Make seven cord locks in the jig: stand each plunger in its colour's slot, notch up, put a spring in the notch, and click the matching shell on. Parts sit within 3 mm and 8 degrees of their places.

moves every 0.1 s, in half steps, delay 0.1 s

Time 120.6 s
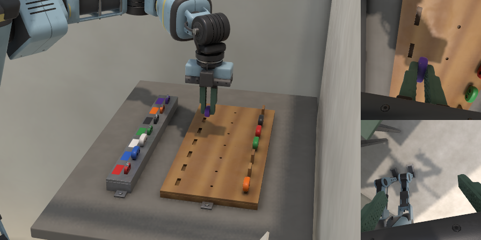C526 R350604449500600501428501431110e274552460 L512664595500600499598500479012e466610655

L442500586e424560562
L442500588502498502500
L444500586
L444502586
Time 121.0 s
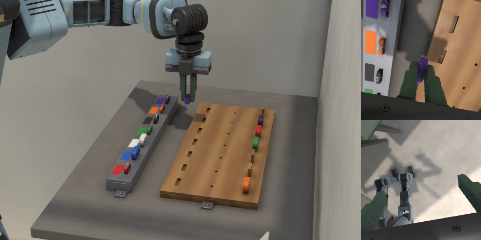C526 R350604449501600501428501431110e274553460 L501664612500600499598500479012e449623667

L446502584e414516541
L453502573e423486538
L463502556e437480530
L481508530
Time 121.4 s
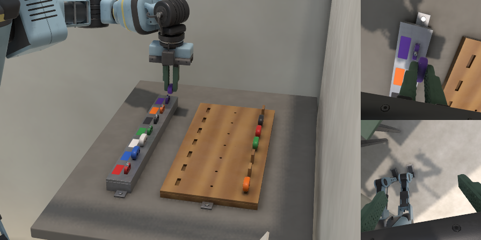C526 R350604449500600501428501431110e274552460 L491665627500600500598500479012e432624675

L495514509
L502512500
L502506500
hold
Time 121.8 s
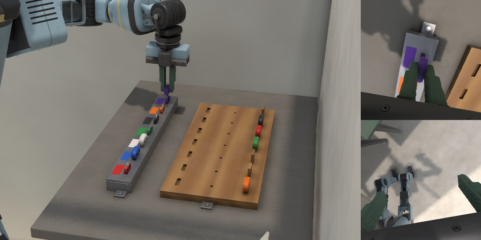C526 R350604449500600501428501431110e274552460 L491667628499600500598501479012e430624675

hold
hold
L500504498
L500506498
L500506498
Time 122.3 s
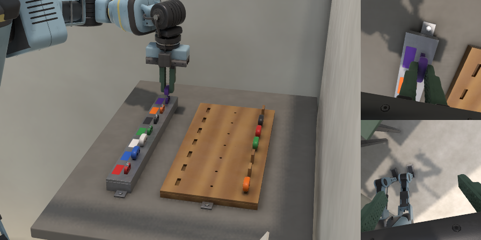C526 R350604449500600501428501431110e274552460 L490668628499600500598501479012e430624675

L500506500
L500510500
L500514500
L500518500
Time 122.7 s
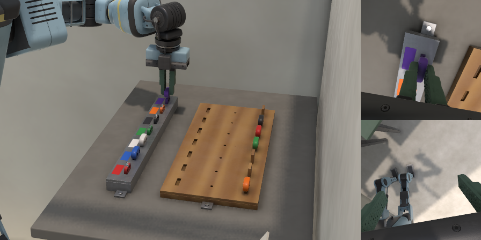C526 R350604449500600501428501431110e274552460 L491670628499600500598501479012e430624675

L500520500
L498522500
L498522500
L498524500
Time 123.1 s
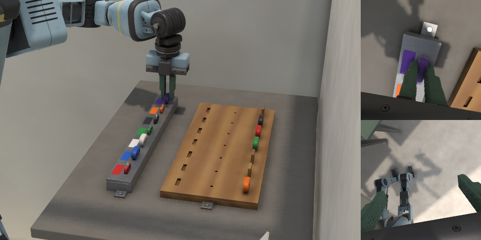C526 R350604449501600501428501431110e274552460 L491673628500600500598500479012e430624675

L500530500
L498530502500500502500
hold
L498520502
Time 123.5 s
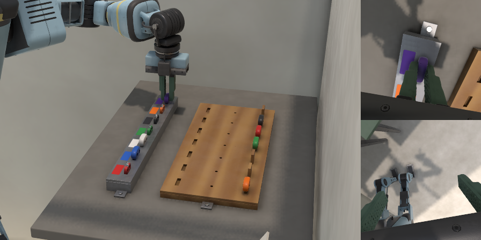C526 R349604449501600501428501431110e274552460 L491673628501600500598499479012e430625675

L498508502
L498498502
L500492502
L500490502
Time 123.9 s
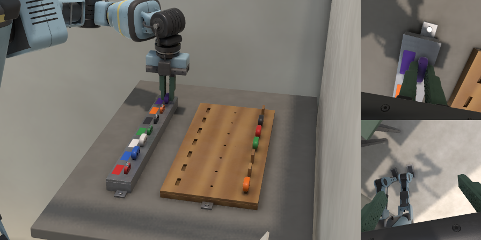C526 R350604449500600501428501431110e274553460 L491672628500600500598500479012e430625675

hold
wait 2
L500504500
L500510498
hold
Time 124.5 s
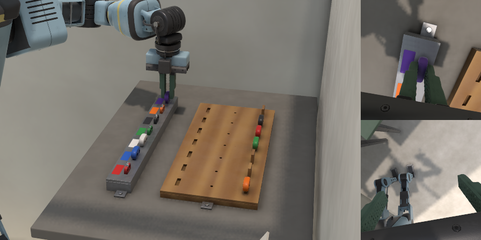C526 R350604449500600501428501431110e274552460 L491672628500600500598500479012e430625675

L500504500500500500514
L500502500
hold
hold
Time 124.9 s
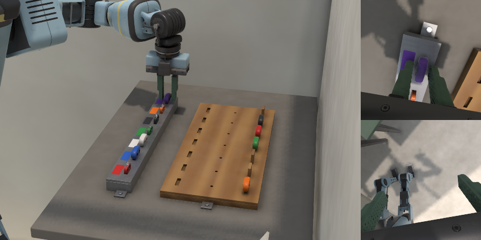C526 R350604449500600501428501431110e274552460 L491673628500600500598500479026e430625675

L500496500
L500480500
L504464498
L529466485
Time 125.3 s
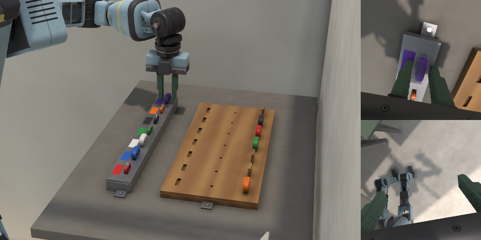C526 R350604449500600501428501431110e274552460 L491670628500600500598500479026e430624675

L556476472
L577488462
L586496459
L588500457
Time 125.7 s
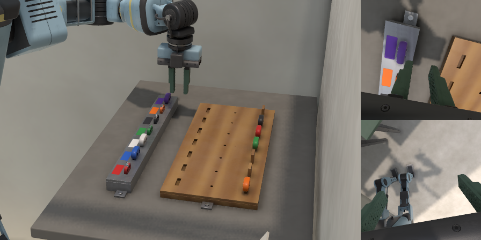C526 R350604449500600501428501431110e274552460 L503666621499600500598501479026e446619669

L588500457
L590500455
L590502455498502498500
L590500457
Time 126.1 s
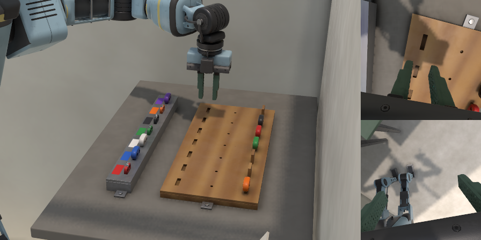C526 R350604449500600501428501431110e274552460 L525666611499600499598501479026e463611658

L590500457
L590500457
Re498500500 L586500459e560466410
L573502465e548482415
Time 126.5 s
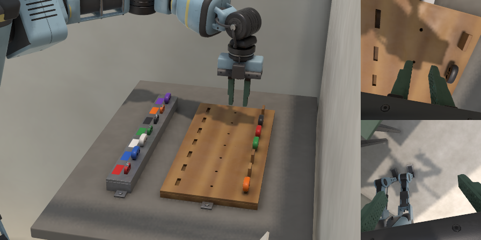C526 R350604449500600501428501431110e274552460 L544665601499600499598500479026e478601640

L556508472
L531510487
L510514497
L500512502
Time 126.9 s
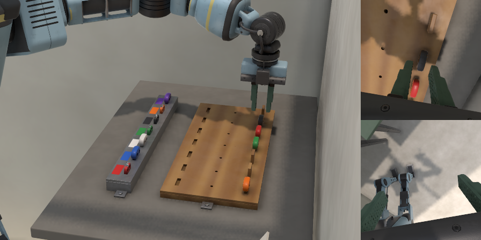C526 R350604449500600501428501431110e274552460 L552668597500600499598500479026e482601630

hold
L500504500
hold
hold
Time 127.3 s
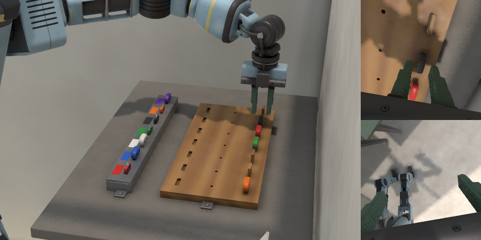C526 R350604449500600501428501431110e274552460 L552669597500600499598500479026e483601630

hold
L500512500
L500526500
L500528500
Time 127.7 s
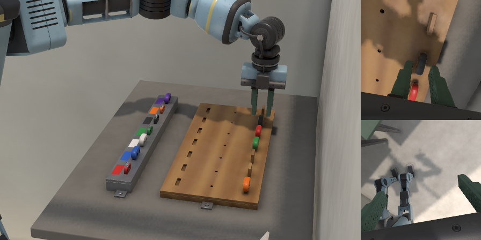C526 R350604449500600501428501431110e274552460 L552672597500600498598500479026e483601630

L500522500
L500514500500502500500
hold
L500502500
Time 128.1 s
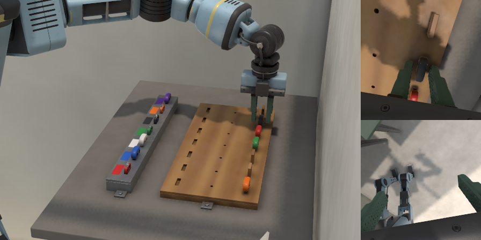C526 R350604449500600501428501431110e274552460 L552675597500600498598500478026e483602629

L500500502500500500474
hold
L500500500
hold
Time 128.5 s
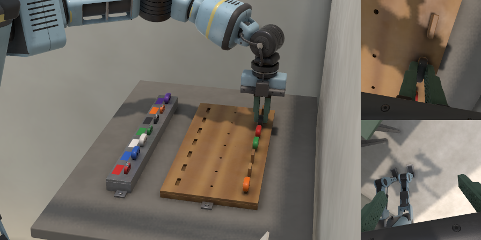C526 R350604449500600501428501431110e274552460 L552675597500600498598500478012e483602629

hold
L500492500
L500480500
L500466500
L494458501
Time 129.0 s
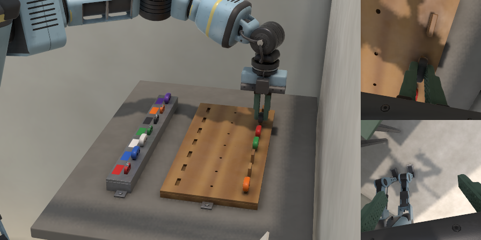C526 R350604449500600501428501431110e274552460 L552669597500600498598500478012e483601630

L470462499
L441472498
L417484498
L405494497
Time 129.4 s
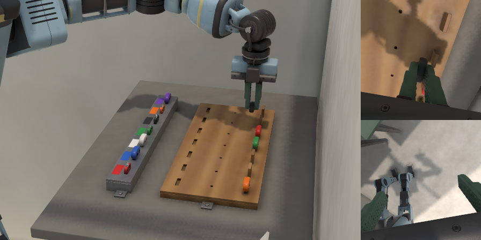C526 R350604449500600501428501431110e274552460 L538664597500600499598499478012e477601641

L401500498500498502500
L399500498
L399500498
L399500498e456530546
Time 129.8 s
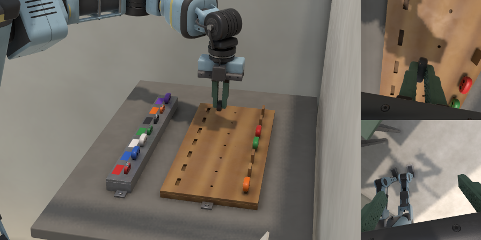C526 R350604449500600501428501431110e274552460 L519664597500600499598500479012e466609655

L399502498e456524540
L397502498
L399500498
L403500497
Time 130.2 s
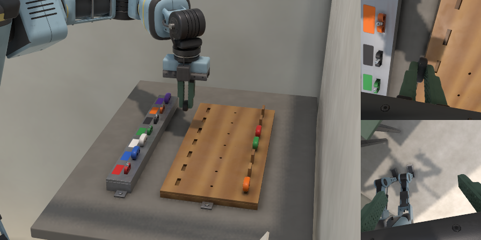C526 R350604449500600501428501431110e274552460 L497664597500600500598500479012e457615663

L417502498
L438504500
L466510499
L488514499
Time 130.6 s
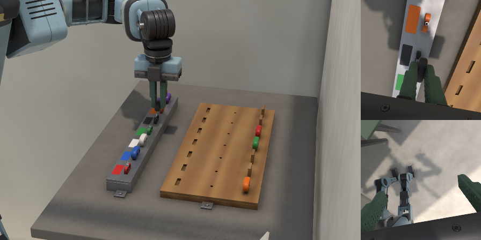C526 R350604449500600501428501431110e274552460 L484665597500600500598500479012e451619667

L498512500
L500508500
hold
hold
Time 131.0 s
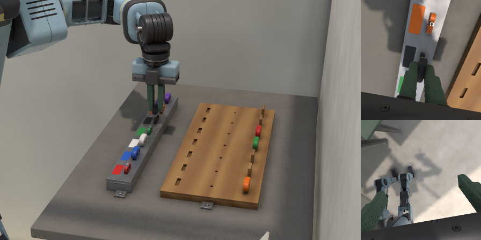C526 R350604449500600501428501431110e274552460 L483667597499600500598500479012e451619667

hold
L502504500
L502508502
L500512502
L500516500
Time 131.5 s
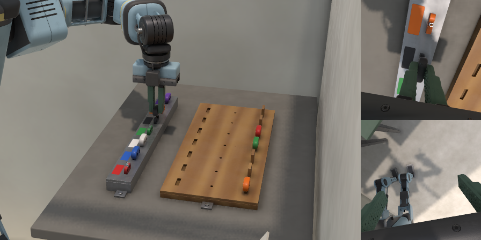C526 R350604449500600501428501431110e274552460 L484668597499600500598501479012e450619667

L500518500
L500520500
L500522500
L500524500e502492500
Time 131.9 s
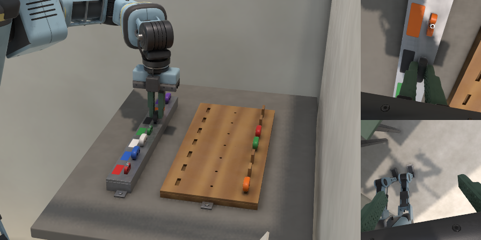C526 R350604449500600501428501431110e274552460 L484673597500600500598500479012e450619667

L498524500
L500528500
L498530502
L498528502500500502500
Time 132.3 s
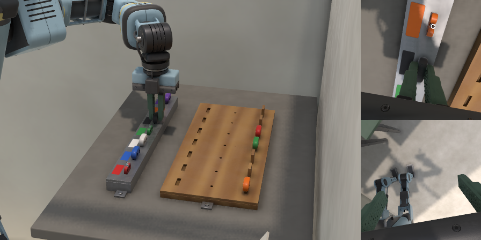C526 R349604449501600501428501431110e274552460 L484673597500600500598499479012e451618667

L498518502
L500508502
L500498502
L500490502
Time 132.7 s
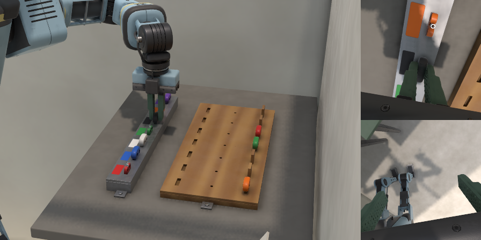C526 R350604449500600501428501431110e274552460 L484673597500600500598500478012e450618667

L500490502
hold
hold
hold
L500504498
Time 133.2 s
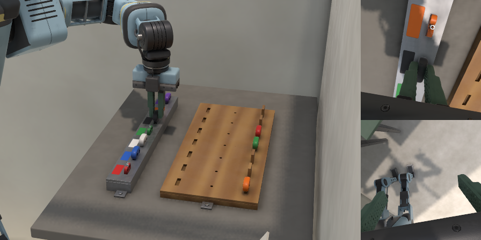C526 R350604449500600501428501431110e274552460 L484672597500600500598500478012e450618667

L500508498
L500508498
L500504500500500500514
L500502500
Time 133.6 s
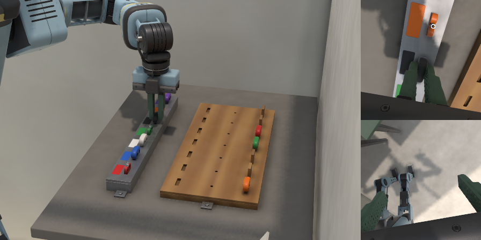C526 R350604449500600501428501431110e274552460 L484673597500600500598500478018e451618667

hold
hold
L500498500
L500480500
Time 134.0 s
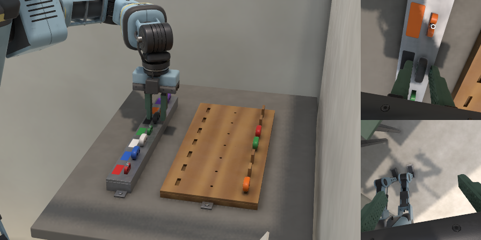C526 R350604449500600501428501431110e274552460 L484672597500600500598500478026e450618667

L506464497
L535466493
L571476485
L596488479
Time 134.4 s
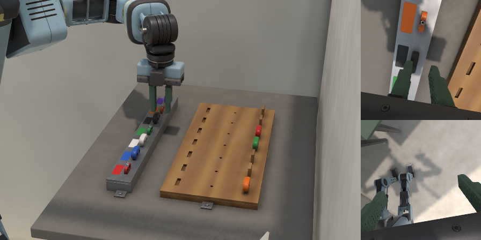C526 R350604449500600501428501431110e274552460 L494666595500600500598500478026e455616664

L608498475
L610502475
L610500475
L610500475
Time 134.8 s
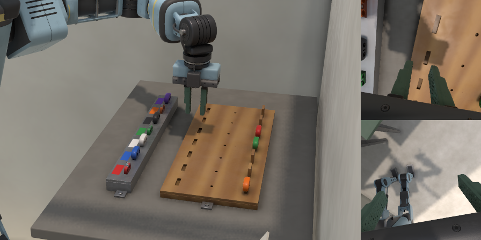C526 R350604449500600501428501431110e274552460 L514666590499600500598501479026e469607652

L612502477
L612502477e552468419
L608500477e550478413
L592502479
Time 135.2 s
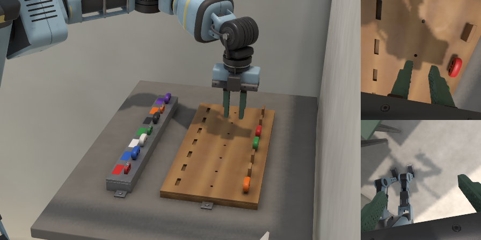C526 R350604449501600501428501431110e274553460 L541665584499600499598501479026e480600634

L573504483
L541514492
L514516499
L502512502
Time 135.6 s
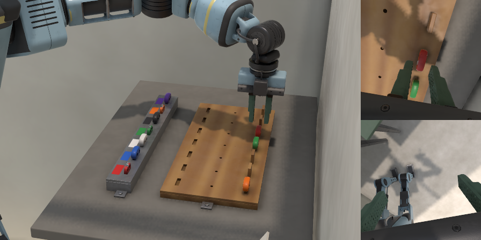C526 R350604449500600501428501431110e274553460 L548668582499600499598500479026e485599624

L500506502
hold
L500502500
hold
hold
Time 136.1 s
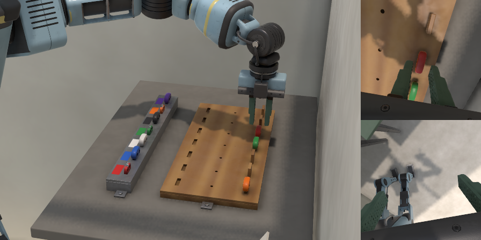C526 R350604449500600501428501431110e274553460 L548668582500600499598500479026e485599624

L498514500
L498526500
L500528500
L502522500
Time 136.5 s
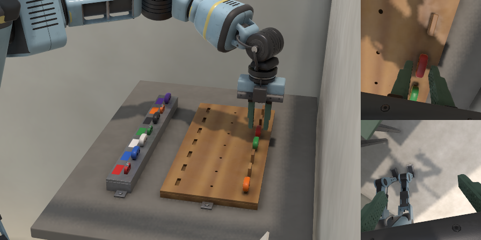C526 R350604449500600501428501431110e274553460 L548673582500600499598500479026e485600623

L500514500
L500506500
hold
hold
L500500500498500500474
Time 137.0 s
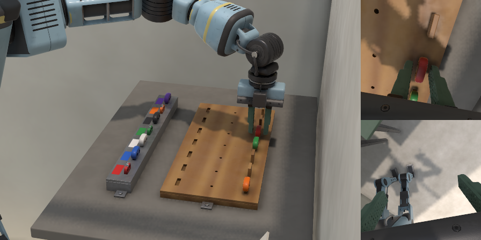C526 R350604449500600501428501431110e274553460 L548675582500600499598500479026e485601623

hold
L500500500500500500500
hold
L500498500
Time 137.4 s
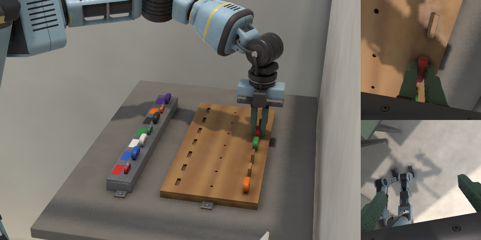C526 R350604449500600501428501431110e274553460 L548675582500600499598500479012e485601623

L500490500
L500480500
L500468500
L496460496
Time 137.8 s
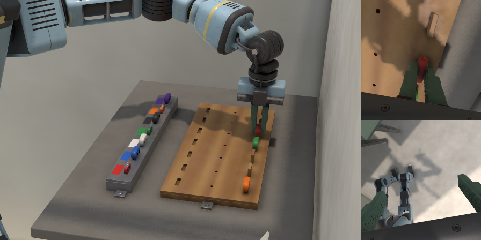C526 R350604449500600501428501431110e274553460 L548672582500600499598500479012e485599624

L472462483
L449472469e489494531
L429486457e489502531
L419496448
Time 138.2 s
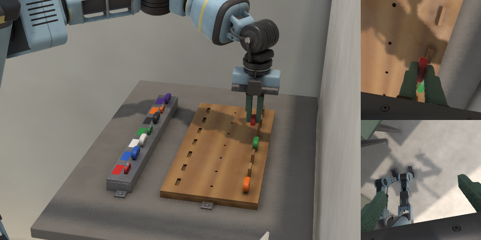C526 R350604449500600501428501431110e274552460 L541664577500600499598500479012e483598629

L412500446
L412500446
L412500446
L414500444
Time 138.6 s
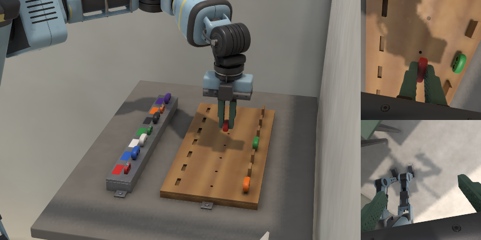C526 R350604449500600501428501431110e274552460 L522664566500600500598500479012e482597631

L414498444e505498489
L412500446
L412500446
L414498446
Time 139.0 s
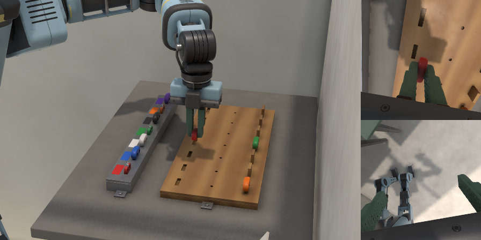C526 R350604449500600501428501431110e274552460 L503664555500600500598500479012e483595628

L414500446
L412500446e513488450
L412500446e513486446
L417500448e512488439
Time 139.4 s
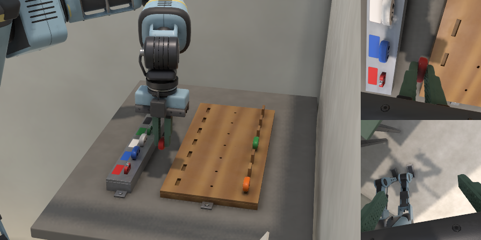C526 R350604449500600501428501431110e274552460 L484664544500600500598500479012e486592617

L429500455
L444504465
L468512481
L491514493
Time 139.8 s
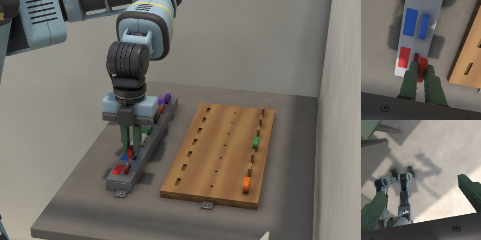C526 R350604449500600501428501431110e274552460 L470665535500600501598500479012e487590607

L500510500
L502506502
hold
hold
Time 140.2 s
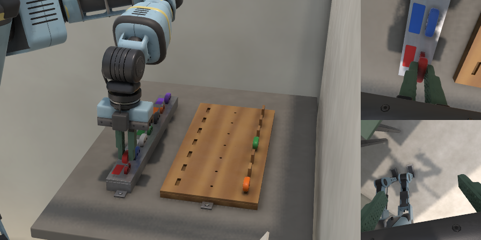C526 R350604449500600501428501431110e274552460 L470667535500600500598500479012e487590607

hold
L500504500
L500508500
L500514500
L500516500
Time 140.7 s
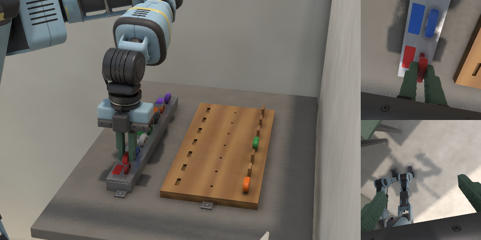C526 R350604449500600501428501431110e274552460 L470668535500600500598500479012e488591607

L500518502
L500520502
L500522500
L500524498
